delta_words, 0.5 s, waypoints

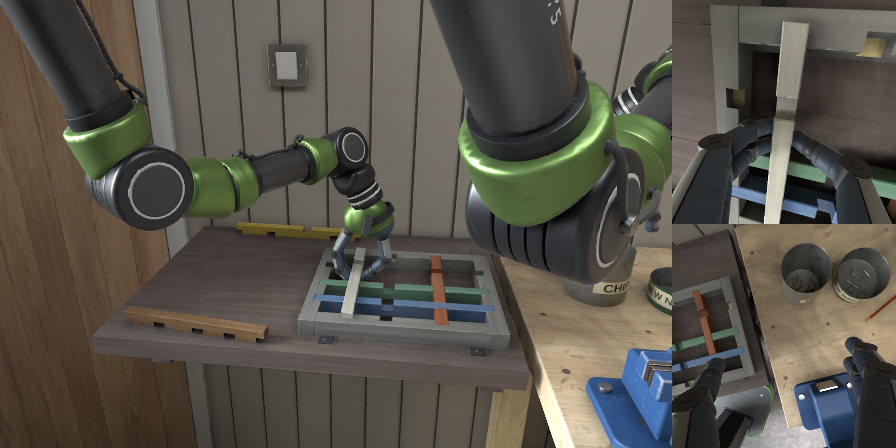R 367 252 670, 9 95 30, 95 1 -31, 126, tips 0 -75 146, 12 74 147, -12 74 147. L 36 433 833, -17 98 5, 98 17 -12, 13, tips 0 14 143, 12 -16 146, -12 -17 145. Base. Camera 464, 0 37 93, 100 1 0

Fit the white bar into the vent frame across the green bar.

R right 0 L down 6 away 1 tipnear 1 tipright 5 close 13t500483493i500519491m500516494 B500500500
